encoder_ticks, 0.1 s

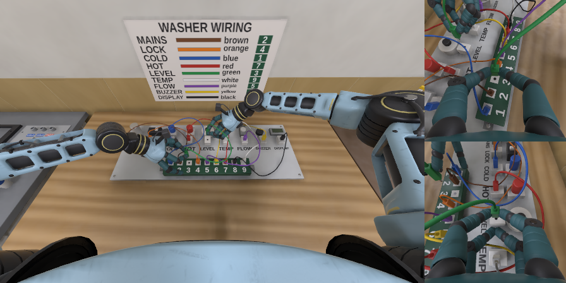R joints 93 32 -113 85 136 -42 27, 511 -3 87, -3 68 -73, 100 1 -3, 7, tips 19 -11 130, 19 12 130, -19 5 130, -19 -5 130. L joints 90 74 -109 131 98 -36 60, 388 113 105, 17 -66 -73, -97 -24 0, 8, tips 19 11 130, 19 -13 130, -19 -54 132, -19 59 131. Torso joints 668. Base. Camera 126 0 559, 58 0 -81, -1 -100 0
3102,2413,765,3014,3600,1574,2350,7,19,-11,130,19,12,130,-19,5,130,-19,-5,130,3072,2893,810,3537,3159,1637,2732,8,19,11,130,19,-13,130,-19,-54,132,-19,59,131,668,0,0,2048

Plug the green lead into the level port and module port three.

3068,2402,763,2998,3585,1597,2335,0,19,11,117,19,-22,109,-19,-26,107,-19,26,107,3057,2889,801,3531,3142,1656,2726,0,19,-5,123,19,15,115,-19,-54,132,-19,59,131,668,0,0,2048
